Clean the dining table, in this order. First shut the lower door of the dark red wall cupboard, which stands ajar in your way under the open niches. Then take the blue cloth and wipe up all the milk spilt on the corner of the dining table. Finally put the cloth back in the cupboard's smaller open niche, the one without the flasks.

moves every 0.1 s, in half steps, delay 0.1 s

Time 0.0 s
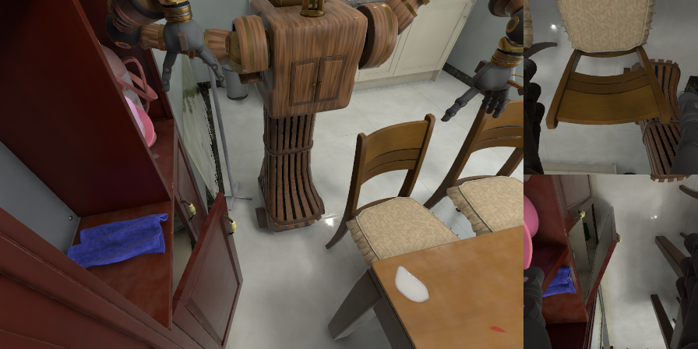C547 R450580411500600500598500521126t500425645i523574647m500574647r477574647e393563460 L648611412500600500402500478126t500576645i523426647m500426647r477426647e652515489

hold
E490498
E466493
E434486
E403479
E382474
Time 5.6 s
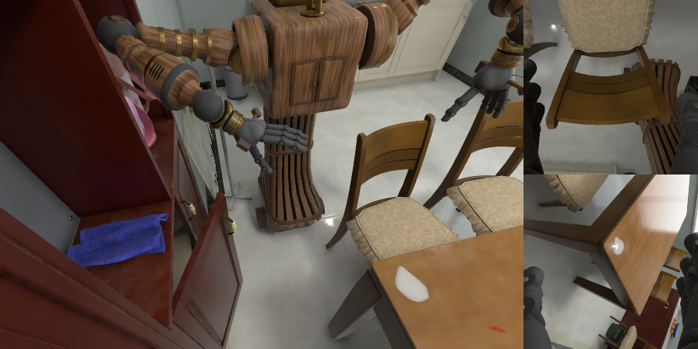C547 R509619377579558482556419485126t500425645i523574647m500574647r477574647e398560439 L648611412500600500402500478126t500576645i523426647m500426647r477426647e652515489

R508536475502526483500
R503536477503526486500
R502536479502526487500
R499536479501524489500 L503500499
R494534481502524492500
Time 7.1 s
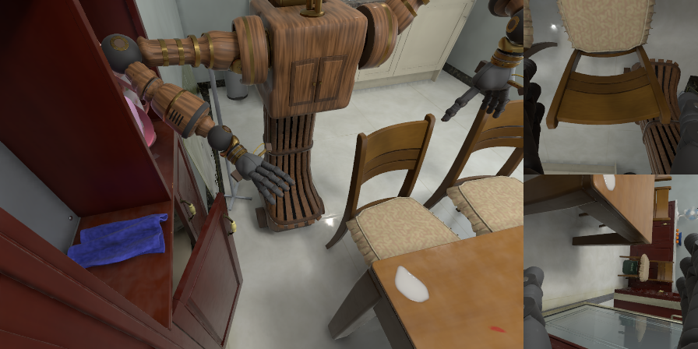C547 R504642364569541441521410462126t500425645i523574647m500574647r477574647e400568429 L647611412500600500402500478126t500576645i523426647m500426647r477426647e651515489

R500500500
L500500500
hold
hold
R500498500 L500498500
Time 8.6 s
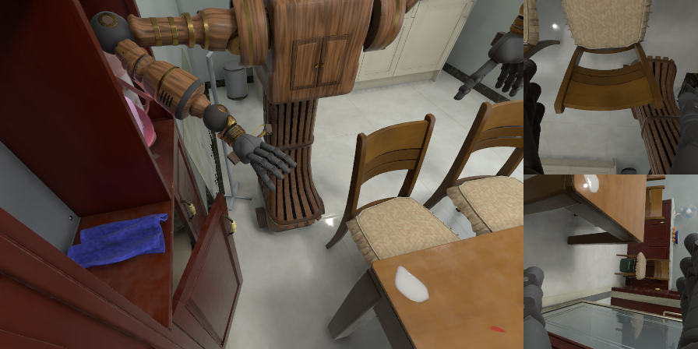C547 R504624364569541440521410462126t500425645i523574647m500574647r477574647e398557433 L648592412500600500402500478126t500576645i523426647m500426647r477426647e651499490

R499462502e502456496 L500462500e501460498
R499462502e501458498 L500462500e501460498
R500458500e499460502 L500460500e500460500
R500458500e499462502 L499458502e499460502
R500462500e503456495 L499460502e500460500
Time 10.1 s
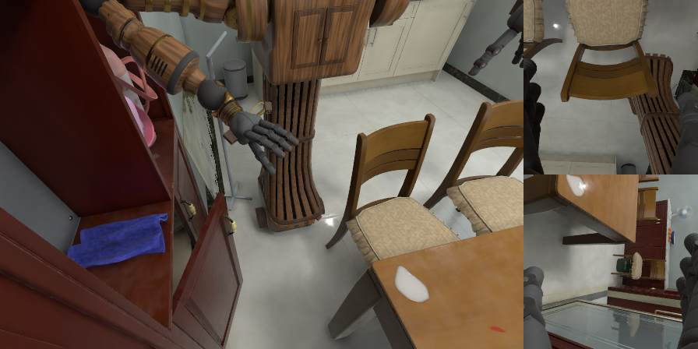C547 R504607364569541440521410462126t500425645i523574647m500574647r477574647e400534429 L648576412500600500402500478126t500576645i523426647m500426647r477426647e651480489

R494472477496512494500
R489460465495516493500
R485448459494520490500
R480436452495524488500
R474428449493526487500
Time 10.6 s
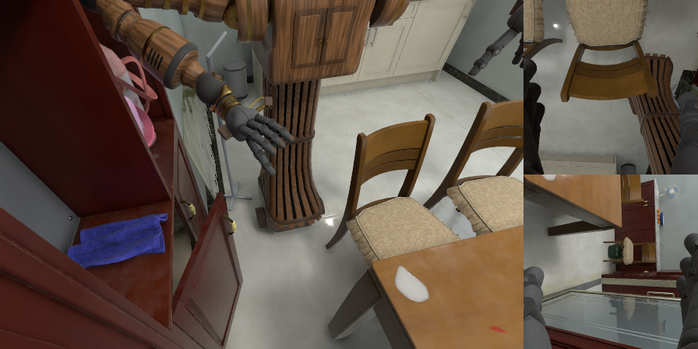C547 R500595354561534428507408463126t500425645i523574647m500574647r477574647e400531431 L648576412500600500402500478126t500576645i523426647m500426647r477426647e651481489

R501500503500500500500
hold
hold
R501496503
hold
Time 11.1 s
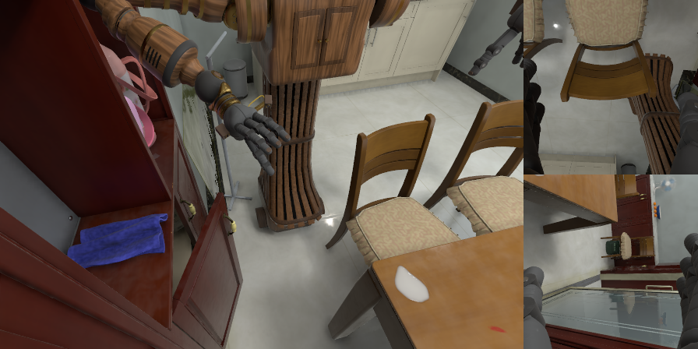C547 R500595354561534428507408462126t500425645i523574647m500574647r477574647e401531431 L647576412500600500402500478126t500576645i523426647m500426647r477426647e651481489

hold
R498502504
R496504503
R496504500
R496500500
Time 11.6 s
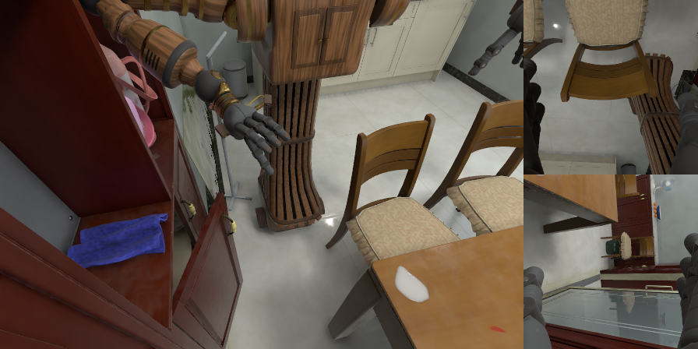C547 R499596354561534428507408463126t500425645i523574647m500574647r477574647e399534432 L648576412500600500402500478126t500576645i523426647m500426647r477426647e652480489

R494492499e481556529
R496482498e482564531
R501470494e487552525
R504460488e493534519
R502454487e496534512
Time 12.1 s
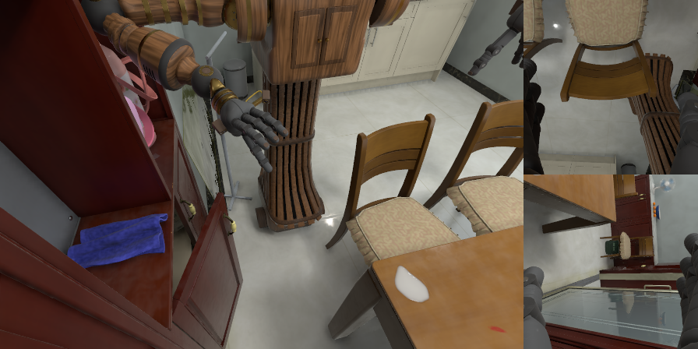C547 R499590353561534428507408463126t500425645i523574647m500574647r477574647e394549440 L647576412500600500402500478126t500576645i523426647m500426647r477426647e651481489

R503454490e498526508
R504454493e499502502
R501446494e499500497
R501436494e500504500 Le500500500
R502434496e500506500 Le497504501
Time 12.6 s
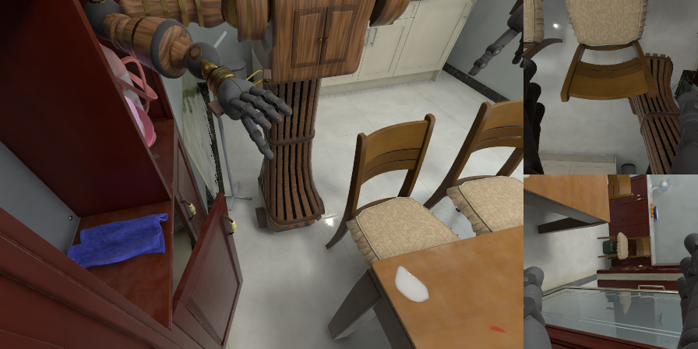C547 R499577350561534428507408463126t500425645i523574647m500574647r477574647e394551441 L648575412500600500402500478126t500576645i523426647m500426647r477426647e652480489

R502436501e500500500 Le497504501
R501442503e500504500 L500498500
R500454504e501508498
R498466504e502504496
R499474502e500506500
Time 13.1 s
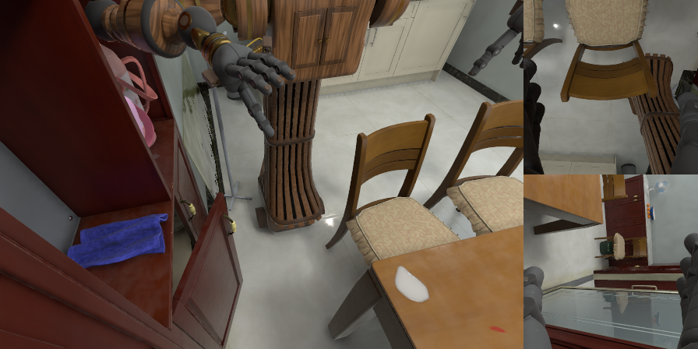C547 R499561351561534428507408462126t500425645i523574647m500574647r477574647e394551441 L647576412500600500402500478126t500576645i523426647m500426647r477426647e651481489

R499484502e502502496
hold
hold
hold
hold
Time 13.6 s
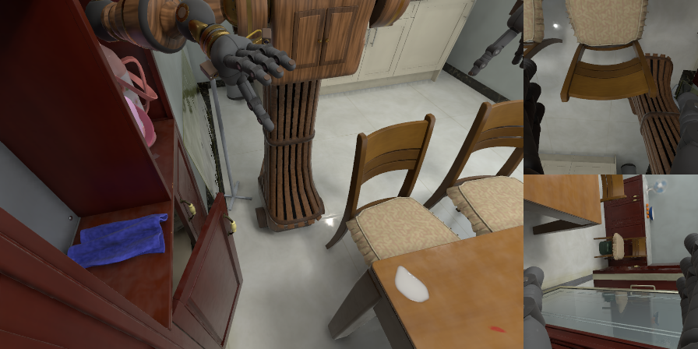C547 R499559351561534428507408463126t500425645i523574647m500574647r477574647e394551441 L647576412500600500402500478126t500576645i523426647m500426647r477426647e651481489

hold
R500496500 L500496500
R500484500e500486500 L500484500e500484500
R500468500e500468500 L500468500e502468501
R499456502e500460500 L499458502e500458500
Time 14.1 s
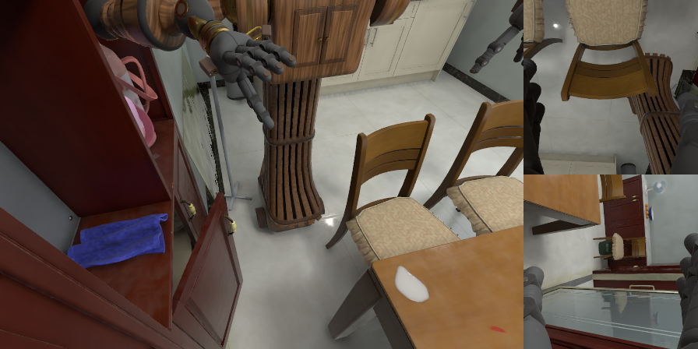C547 R499555351561534428507407463126t500425645i523574647m500574647r477574647e394548441 L648572412500600500402500478126t500576645i523426647m500426647r477426647e651477489

R501456503e500462500 L501456503e499458502
R502462501e500462500 L501462503e503460499
R500478500 L500478500e504474497
Re501490498
hold
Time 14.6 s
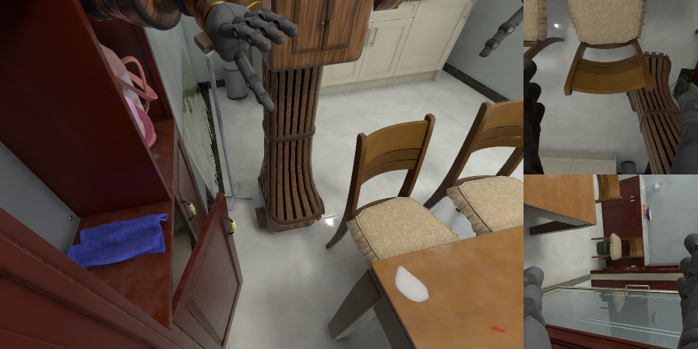C547 R499548351561534428507408463126t500425645i523574647m500574647r477574647e394539441 L647564412500600500402500478126t500576645i523426647m500426647r477426647e652469489

hold
hold
hold
E509508
E533532
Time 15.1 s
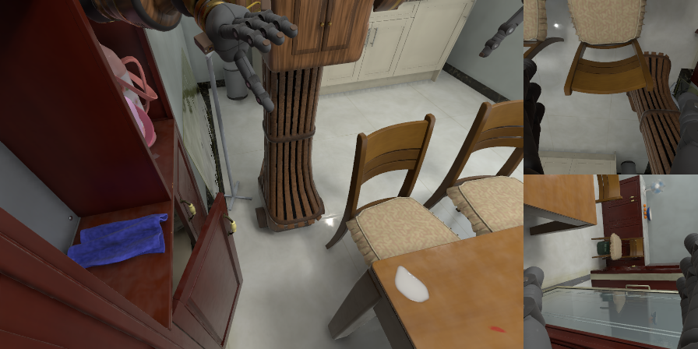C547 R499548351561534428507408463126t500425645i523574647m500574647r477574647e394540441 L647564412500600500402500478126t500576645i523426647m500426647r477426647e651469489

E565565
E592592
E603603
E593593
E565565
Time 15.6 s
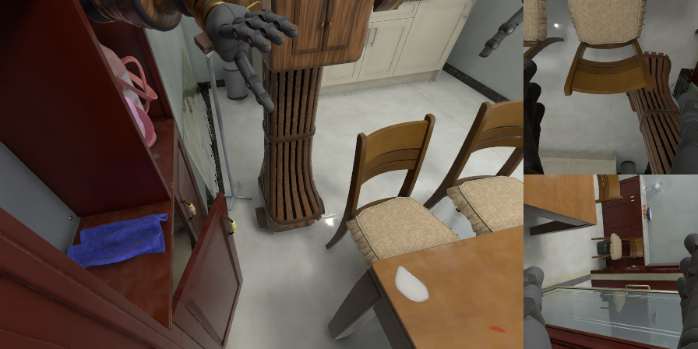C547 R499548351561534428507408463126t500425645i523574647m500574647r477574647e394540441 L647564412500600500402500478126t500576645i523426647m500426647r477426647e651469489

hold
hold
hold
hold
hold
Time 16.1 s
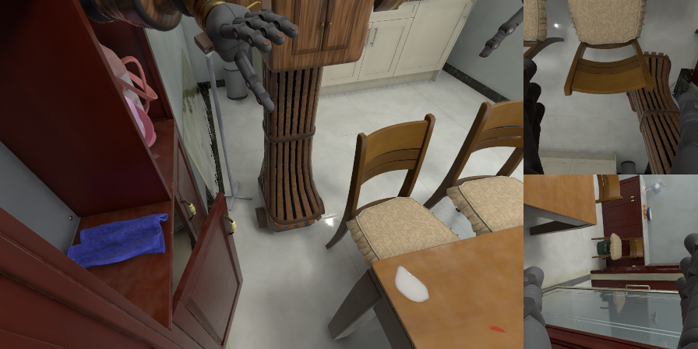C547 R499548351561534428507408463126t500425645i523574647m500574647r477574647e394540441 L648564412500600500402500478126t500576645i523426647m500426647r477426647e651469489

hold
R502494499500500496500
R502486496500502493500
R502480496498504489500e502516496 Le500498500
R502478496498504485500
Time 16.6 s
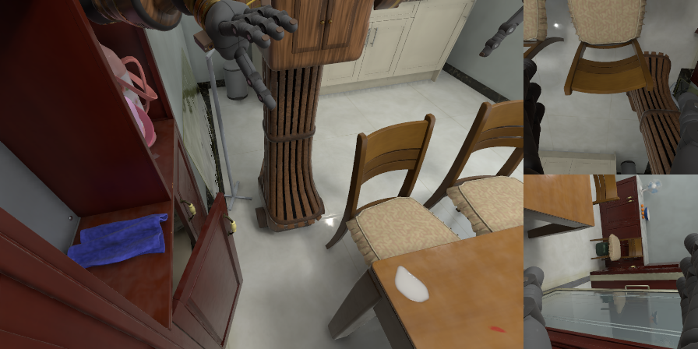C547 R500545350561531427503407463126t500425645i523574647m500574647r477574647e394541441 L648564412500600500402500478126t500576645i523426647m500426647r477426647e652468489

R501472495499504482500
R499464491498506480500
R500464488497508476500
R499464487498510473500
R497476479499512470500
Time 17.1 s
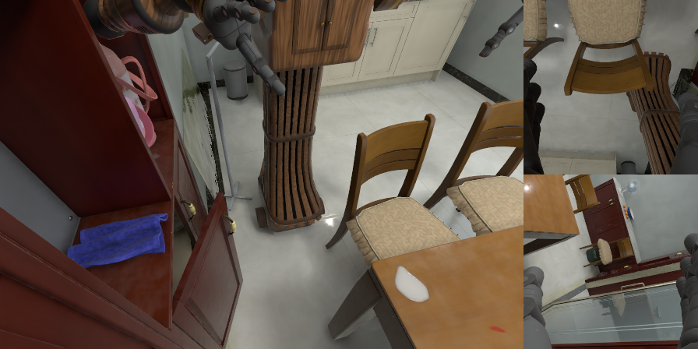C547 R500537348562518423483408465126t500425645i523574647m500574647r477574647e395549439 L648564412500600500402500478126t500576645i523426647m500426647r477426647e651469489

R493494469500516472500
R485524462508520479500
R477552460518522487500
R476566463524524493500
R479570468525524495500
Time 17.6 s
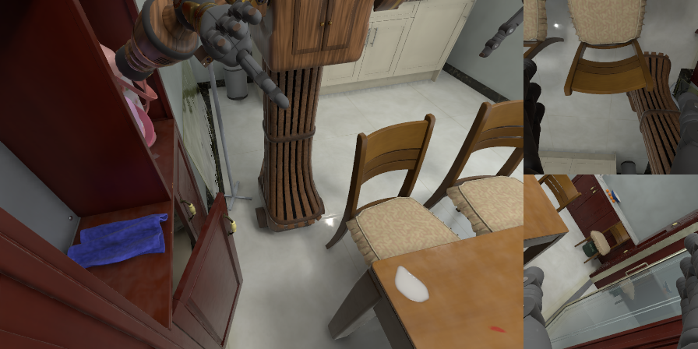C547 R495542338550514415459417462126t500425645i523574647m500574647r477574647e406576433 L648564412500600500402500478126t500576645i523426647m500426647r477426647e651469489

R480572470524524493500
R481574472523526491500
R483574475521528492500
R482574478520528495500
R482574481519528496500
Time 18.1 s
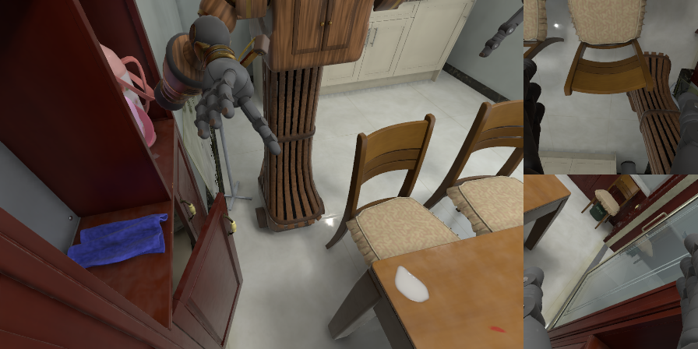C547 R489565329528532409442430458126t500425645i523574647m500574647r477574647e429603430 L647564412500600500402500478126t500576645i523426647m500426647r477426647e651469489

R481574483519530496500
R481572483519530496500
R481570483516530495500
R482570485517530493500
R482570485518530492500
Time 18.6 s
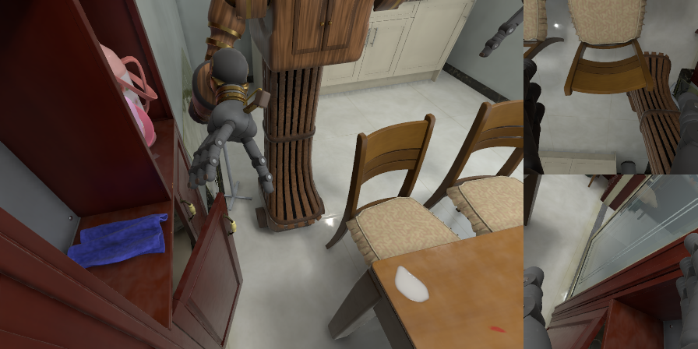C547 R484584325507545411429439464126t500425645i523574647m500574647r477574647e447614432 L648564412500600500402500478126t500576645i523426647m500426647r477426647e651469489

R483568487517530490500
R484568489515528489500
R483572491515528489500
R485572495516530488500
R487572498516530488500
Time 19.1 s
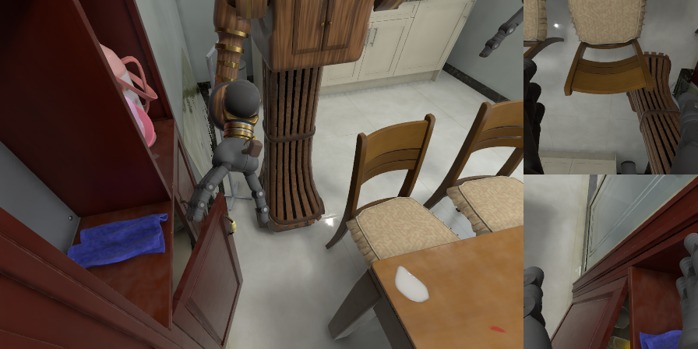C547 R479606321487560421414454479126t500425645i523574647m500574647r477574647e463621434 L648564412500600500402500478126t500576645i523426647m500426647r477426647e651469489

R488574500515528489500
R490576503513530490500
R491576508513530490500
R493578511514530492500
R494578513514532492500
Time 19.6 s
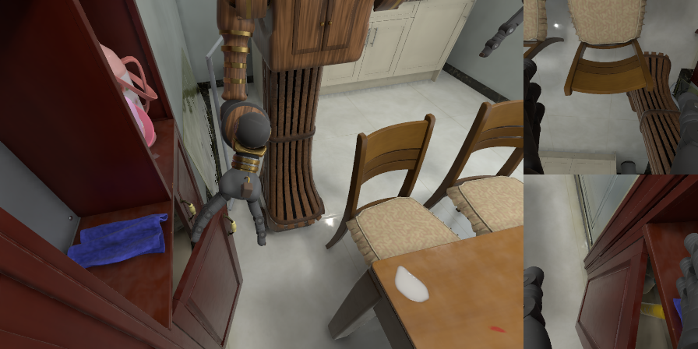C547 R475628323473572436406465500126t500425645i523574647m500574647r477574647e472623436 L648564412500600500402500478126t500576645i523426647m500426647r477426647e651469489

R496578516512532493500
R499578522511532496500
R501580525512532497500
R503580528511532498500
R506582534509532499500
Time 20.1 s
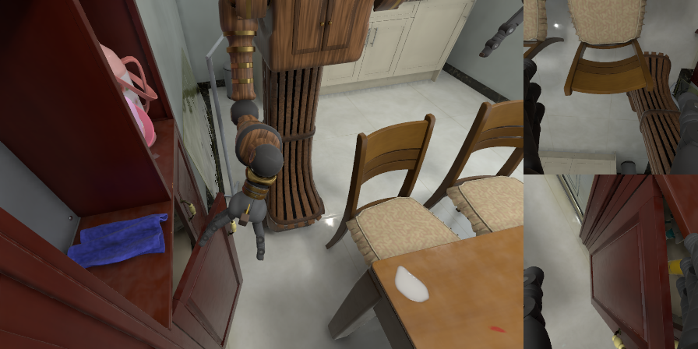C547 R475648328461579453408468523126t500425645i523574647m500574647r477574647e479623437 L648564412500600500402500478126t500576645i523426647m500426647r477426647e651469489

R506582538508532502500
R508580542507534505500
R511580547507534505500
R515576549506530506500
R515568549503526510500
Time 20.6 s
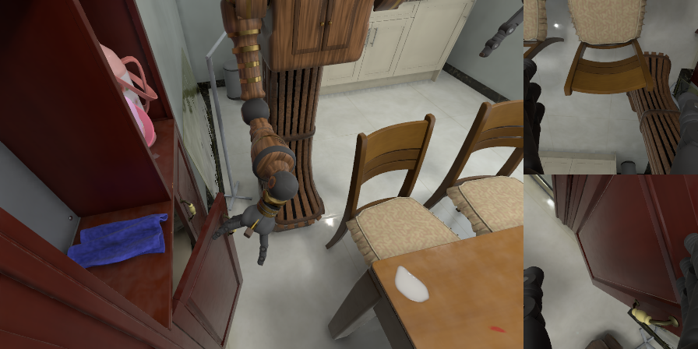C547 R477673342445580475422462550126t500425645i523574647m500574647r477574647e490624440 L648564412500600500402500478126t500576645i523426647m500426647r477426647e651469489

R515556545502522511500
R512544537501518509500
R508524521
R504508507
hold
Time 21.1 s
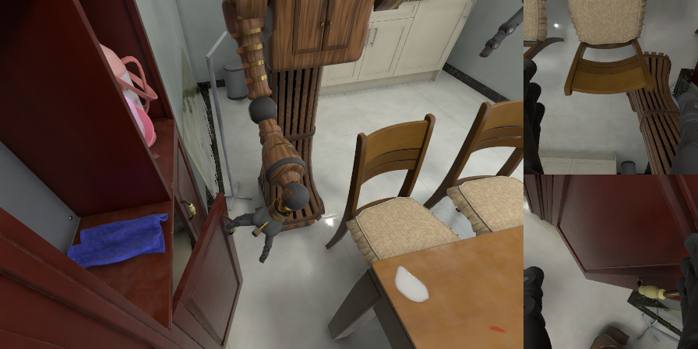C547 R480683349437576483432457559126t500425645i523574647m500574647r477574647e495623441 L648564412500600500402500478126t500576645i523426647m500426647r477426647e651469489

hold
R479498503
R456498507
R440498512
R429498514
